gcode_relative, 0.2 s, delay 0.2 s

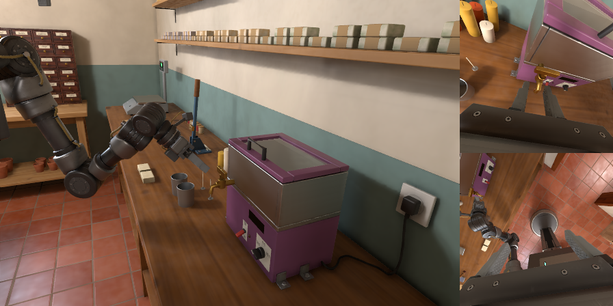R 381 72 650, 0 0 -100, 0 -100 0, 110. L 542 439 233, 63 32 -71, 63 -74 22, 29. Camera 889 -294 592, -32 88 -36, 94 35 3

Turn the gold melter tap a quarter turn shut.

T1 G91 G1 X-0.1 Y-0.2 Z0.0
T2 G91 G1 X-20.7 Y-22.1 Z14.6 A-0.1 B0.6 C-0.1 S97.9
